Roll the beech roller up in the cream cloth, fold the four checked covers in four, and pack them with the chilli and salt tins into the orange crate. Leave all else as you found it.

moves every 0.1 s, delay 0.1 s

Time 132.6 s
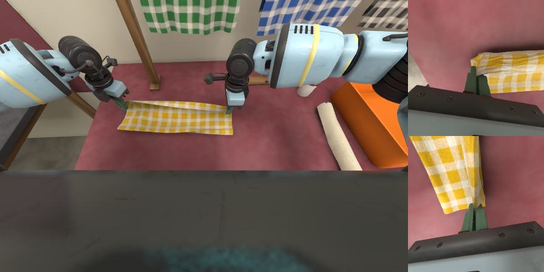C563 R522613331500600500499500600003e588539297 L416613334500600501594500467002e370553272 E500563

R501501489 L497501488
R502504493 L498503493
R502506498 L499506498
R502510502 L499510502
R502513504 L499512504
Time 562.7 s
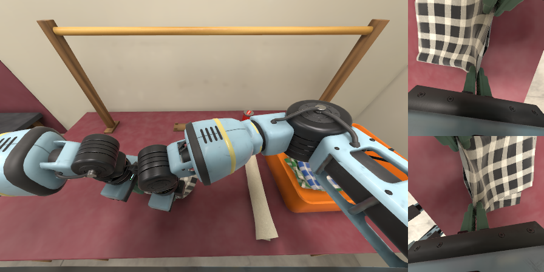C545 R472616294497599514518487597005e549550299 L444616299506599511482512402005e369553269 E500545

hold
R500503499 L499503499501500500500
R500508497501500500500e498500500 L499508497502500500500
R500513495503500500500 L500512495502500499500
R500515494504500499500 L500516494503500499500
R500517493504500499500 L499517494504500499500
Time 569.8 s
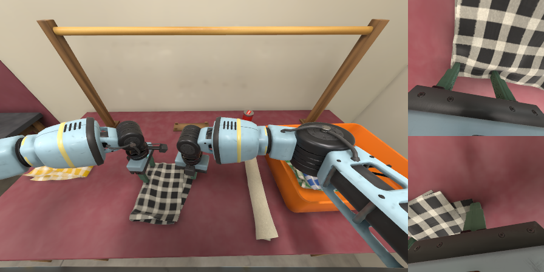C545 R487631320499600501598501481000e560563299 L439631324499600500495500400066e380558280 E500545

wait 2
R499501502500499500500
R498501504
R497501506500498500500
R497501507500497500500
R496501507
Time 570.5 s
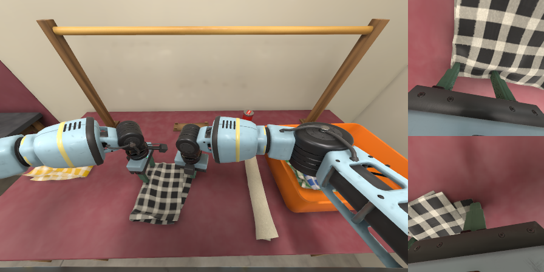C545 R486631321499600501598501482000e559563299 L439631324499600500495500400066e380558280 E500545

R496501508500498500500
R496501507500497500500
R496501507501497500500
R496501507501498500500e493497500
R496501508500498500500e493497500
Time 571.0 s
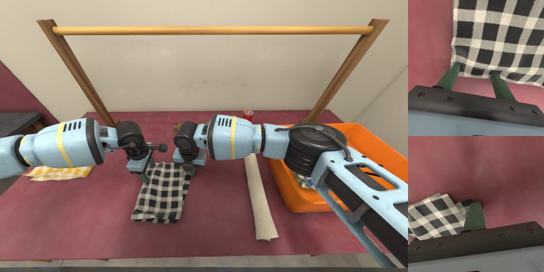C545 R484631324499600501599501487000e556563299 L439631324499600500495500400066e380558280 E500545

R495501508500498500500
R495501507500498500500
R495501507500498500500
R496501506500498500500
R496501505
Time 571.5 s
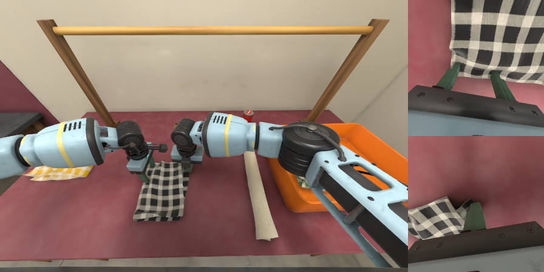C545 R482631328499600501600501491000e552562298 L439631324499600500495500400066e380558280 E500545

R497501504501499500500
hold
hold
R500501501
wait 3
R499501502
R498501503500499500500
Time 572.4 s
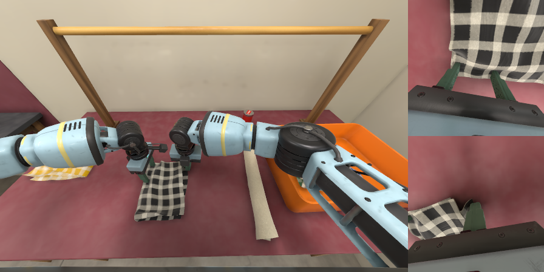C545 R481631330499600501600501493000e550563298 L439631324499600500495500400066e380558280 E500545

R496501504
R496501505500499500500
R495501505500498500500
R496500505
R496500504500499500500
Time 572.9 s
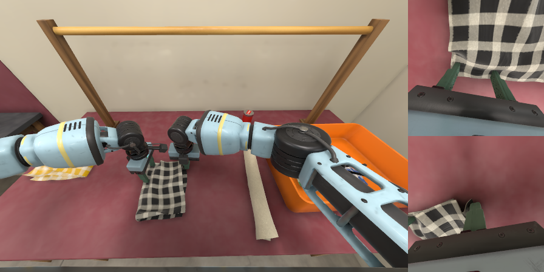C545 R479631331499600501600501495000e548563298 L439631324499600500495500400066e380558280 E500545

R497500503500499500500 L500501500
R499495501 L500497500
R501489501 L500491500
R501484501500499500500 L500484500
R500482499500497500510 L500481500500500500497
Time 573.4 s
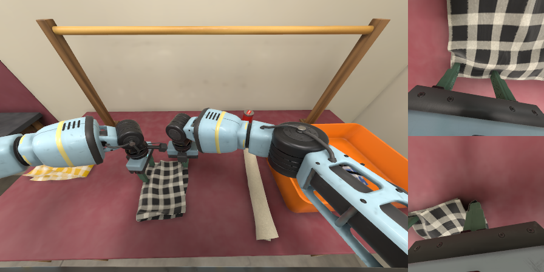C545 R478628332499600501600501496000e547561298 L439628324499600500495500400066e379556279 E500545

R500482496501492500508 L500482498500501499500
R500483494501487500511e507487502 L500483496501501499500
R500484489501485500500 L500483493501501499500
R500484486501484501505 L500484490501502499500
R500486483501484501500 L499485488
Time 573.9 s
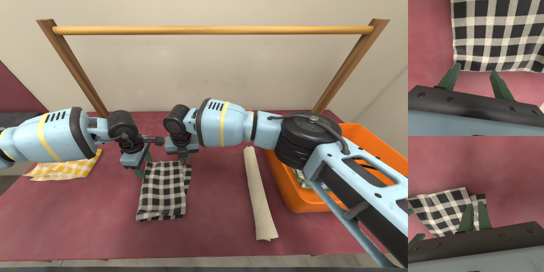C545 R478619330499600502599501513011e549556299 L439619322500600501494501400063e377553278 E500545

R499487481501484500504 L500487486501501499500
R499488480501484500500 L500489485
R499489479501485500505 L499490485500502499500
R499492480501485500500 L500492486500502499500
R499494482501484500504e504493500 L500494487501501499500
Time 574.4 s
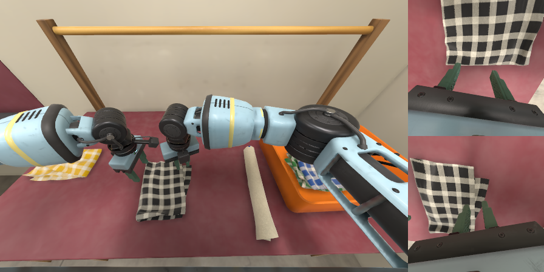C545 R478612320497600504591501542025e554552299 L439612314502600502491502400063e373551273 E500545

R499496483501484500500 L500495487
R498497484501485500505 L500496488
R498499484501485499500 L500498488501500500500
R498498484502484499504 L500498489501500499497
R497498483502484499500 L500498488501500499500
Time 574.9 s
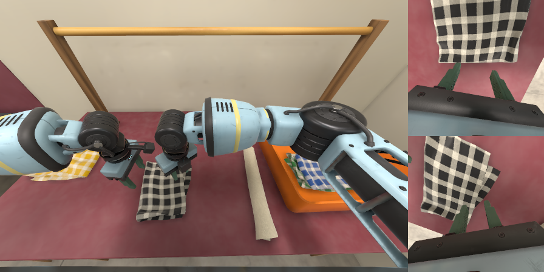C545 R477611311496600506575499567034e555550300 L439610308503600504490504401063e370550270 E500545

R497498484501484499505 L501498488
R496498484501484499500 L501498488
R496499484501485499504 L501498488501500500500
R495499484502485499500e495495500 L501499488
R495499484502485499504e495494500 L501499488e496496496
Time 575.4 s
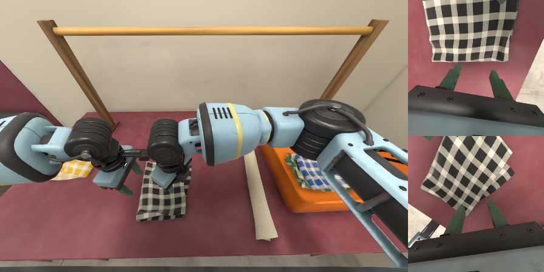C545 R475610302496600507551496586047e554550300 L440609301504600506490506401060e367550267 E500545

R495499484501484499500 L501499488501500499500
R495499484501484499505 L501498488
R494500483502485500500 L501499487
R494500484502485500500 L501499488501500500500
R496500488501488499500 L501500491
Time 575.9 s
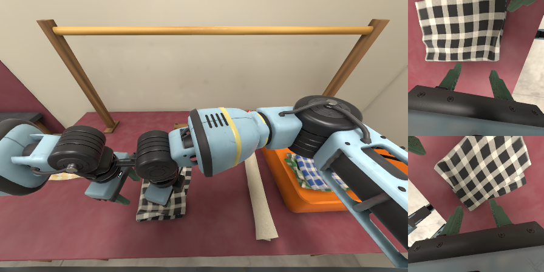C545 R472609293495599509525492597056e551548299 L440608295505600507490508401060e366549265 E500545

R497500491501492499500 L501500494
R498500495500496500500 L500500497
R500500499500499500503
hold
R500500501500500500500
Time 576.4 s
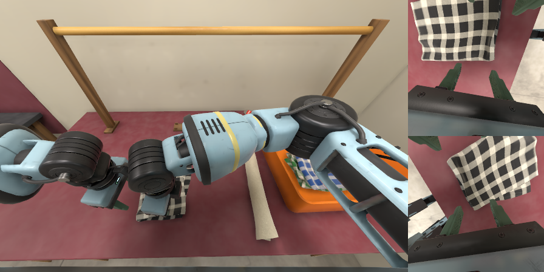C545 R470609289494599510511491599059e549547299 L440608292505600508490509401060e365549264 E500545

hold
R500500500
hold
hold
R503509498500499500500 L504510495
R505519497500497500500 L508520491500499500500
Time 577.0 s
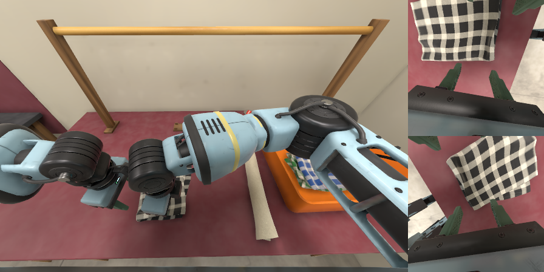C545 R471610289494599510511491599059e549548299 L441610291505600508490509401060e365550264 E500545

R507527496499496499500 L511528488499498500500
R508530495500495499500e504513500 L512531487499497500500
R507529496500494500500e504511500 L509530489
R505524497500495500500 L506525492500498500500e505523502
R502520499500497500500 L503519496e502522498
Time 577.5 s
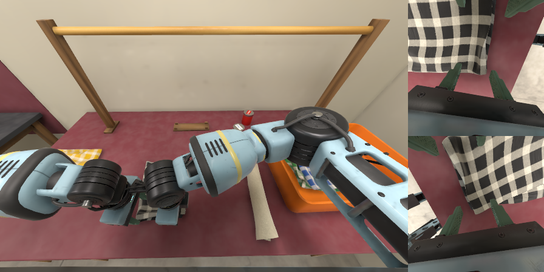C545 R474625287494599509502491600059e551555299 L446625285504600507494508400060e369560268 E500545

R500516500 L501515499
R500511500 L500512500
R500508499 L500509500
R500506500 L500506500
R500505500 L500504500
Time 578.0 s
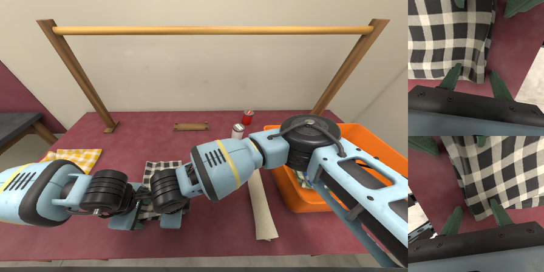C545 R474631287494599509501491600059e550559299 L446631285504600507494508400060e369564267 E500545

hold
L500502500
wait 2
R500502502 L500503502
R500502504500500500493 L500503503500499499493
R500502505501500500500 L500503505501499499500
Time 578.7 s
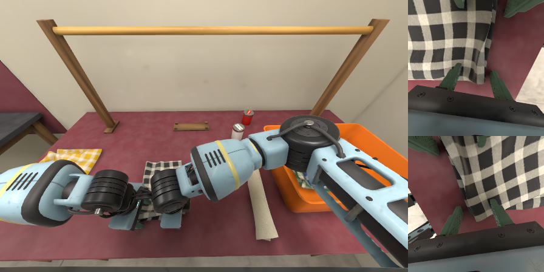C545 R474631287494599509501491600059e550559299 L446631285504600507494507400060e370565268 E500545

R500502507502500500490 L500503507502500500487
R500502507 L500503509503500500500
R500502508502500500493 L500502510503500500490
R500502508503500500500 L500502510504500499500
R500502508503500500492 L500502508504500499493
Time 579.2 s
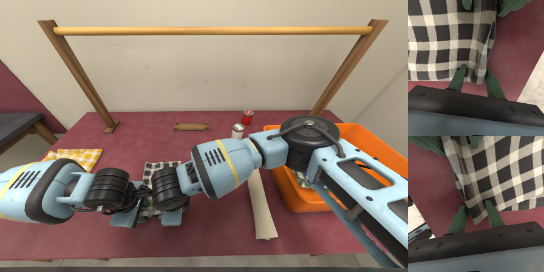C545 R474631289494599510500490599039e551558299 L446631287503600508495508400038e370565268 E500545

R500502508504500500500 L500503508504500499500
R500502507504501500492 L500503507504500500491
R500502508504501500500 L500503508505500500500
R500502507504500500492 L500503508505500500492
R500502507505500500500 L500503507505500499500
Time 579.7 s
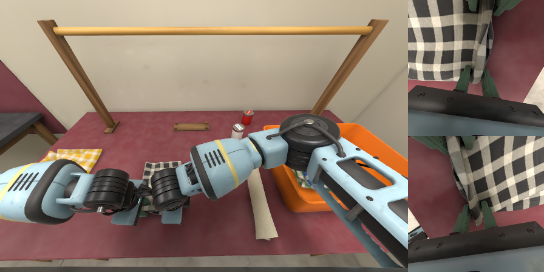C545 R474631291494599515501485599024e550558299 L446631290504599513495513401024e370565268 E500545

R500502504504500500491 L500502506504500499491
R500501504502500500491 L500502507503500500491
L500502503501500500494
R501502501 L500501502501500500494
R501501501 L499501501500500500494
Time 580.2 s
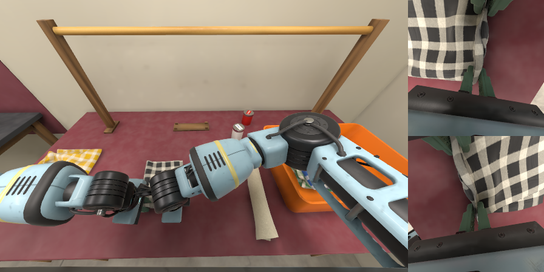C545 R474630293494598520501480598009e550557299 L446631292504598518495518402013e370565267 E500545

L499501500
hold
hold
L499501500500499500495
L499502500500499500495
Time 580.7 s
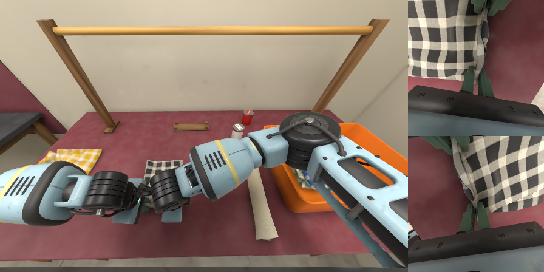C545 R474630293494598520500480598008e550557299 L446631292504598519494519402010e369565267 E500545

hold
L499503499499500501500
hold
hold
hold
R501497500499500499500 L498499501
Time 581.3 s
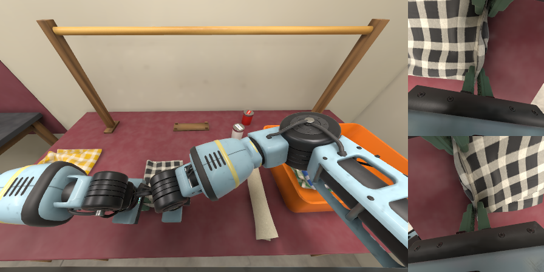C545 R474630293494598520500480598008e550557299 L447630292504598520495520402008e369565267 E500545

R501493501498501499500 L499494502498500500500
R500488502498502500500 L499489504496500500500
R500485503497502500500 L499485505496500501500
R500483503497501500495 L500482505497500501500
R501483503497502500500 L500482505497500500500
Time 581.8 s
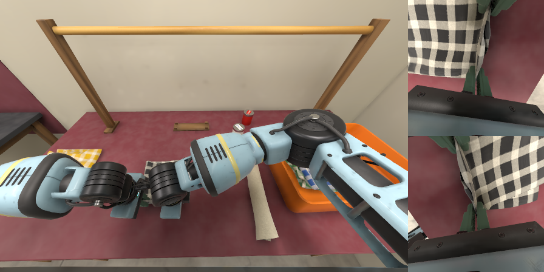C545 R474625294495598517503484599007e551554299 L446625294504599515495516401006e370562268 E500545

R501483502497502500500 L500482506497500500490
R500484502497502500500e503489501 L500483505497500500500
R500488502 L500487504498500500500
R500491502499501500500 L500491503498500500500
R500495501 L499495502
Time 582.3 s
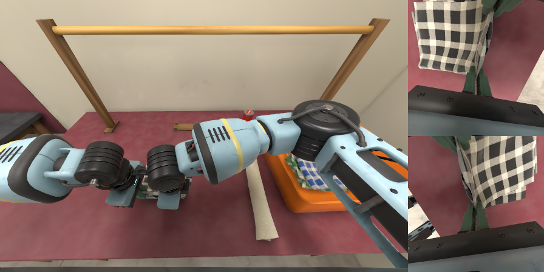C545 R474617295495599512505488599005e552550299 L447617296505599511495511401005e370558269 E500545

hold
L500500500
hold
R501499500 L500499500
R501492504499501500500 L500492504500501500500
R501483508 L500483509499502500500
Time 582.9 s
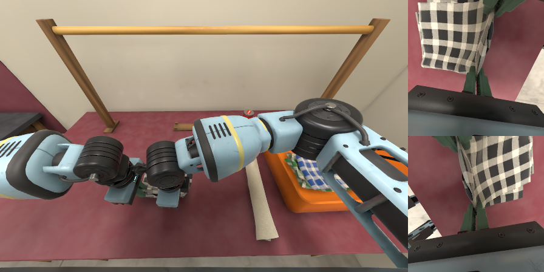C545 R475615295495599512506488599005e553549299 L447615296504599510495510401005e370558270 E500545

R501473512498503500500 L501473515499503500500
R502467515498504500500 L502467518498504500500
R502464516498504500500 L502465520498504501500
R502465516499504500500 L502465521498504501500
R502464516498506500500e502480498 L503465522498506501500e510481511
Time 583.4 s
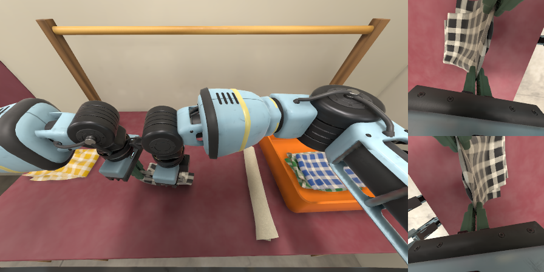C545 R475599302495599509511492599005e555543299 L447599305505600506489507401005e373552273 E500545

R503464516498508500500 L503465523498508501500
R504464516498509500500 L505465524498509500500
R504466515498510500500 L506466524498510500500
R504467511498510500500 L506467522498510501500
R505469507498511500500 L508469519498510501500
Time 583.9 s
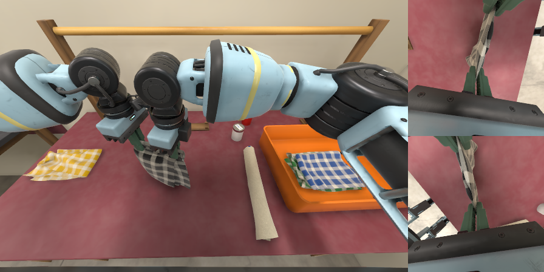C545 R477580311495600506527496596005e556534298 L450580318505600501473503404005e380543280 E500545

R507471503499512500500e504482496 L511471516499512501500e511492508
R510473500500514500500e507481496 L514472513501514500500e518479510
R513473497500515500500e509484496 L518474511501514500500e520473509
R516474496500515500500e513484495 L522474510501514500500e523476510
R519478496500515499500 L525478509500515500500e527477509
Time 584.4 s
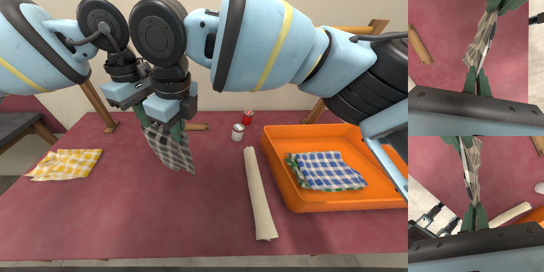C545 R483563311496600506551497586005e560523296 L459563325505600499449502414005e394531288 E500545

R520479496500515499500 L527480509501515500500e528477508
R520483496500514499500 L528483508501514500500
R520486497500514499500 L528486508501514499500
R521491498500515499500 L529491508501514498500
R521491498501515498500 L531492509502514498500
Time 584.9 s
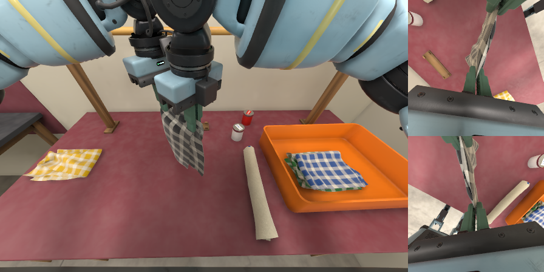C545 R493555309499600507571496571005e567518294 L473555329506600499429503429005e406524291 E500545

R522492497501514497500 L533493508502514498500
R524494497501514497500 L534493507502514498500
R525495497501515498500 L536495507502514497500
R525496498501514498500e520488490 L536497507502514497500
R521498498500511498500e517486489 L530499506502511498500
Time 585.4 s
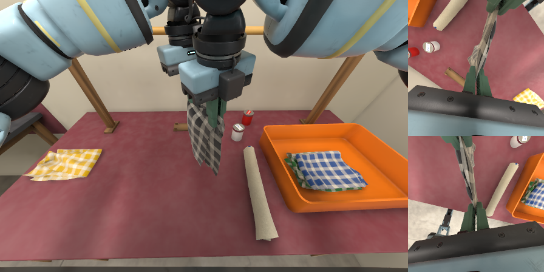C545 R506551308505599510588491547005e578513290 L493551333510600499412508453005e426522295 E500545

R515500498500508499500e512489491 L521499504502507499500
R507501498e506494495 L510500503501504499500
R502500499
hold
hold
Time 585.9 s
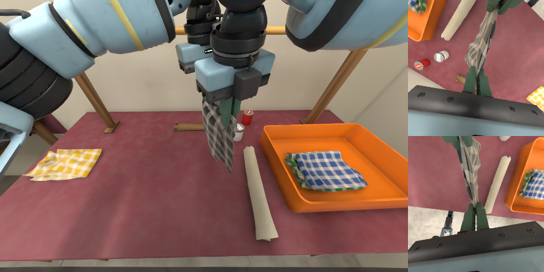C545 R511550308506599510591490540005e581510287 L499550334511599499409510460005e432522296 E500545

hold
hold
hold
hold
hold
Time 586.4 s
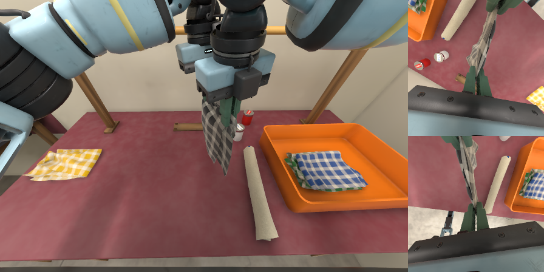C545 R511550308506599510591490540005e581510287 L499550334511599499409510460005e432522296 E500545

hold
hold
hold
hold
hold
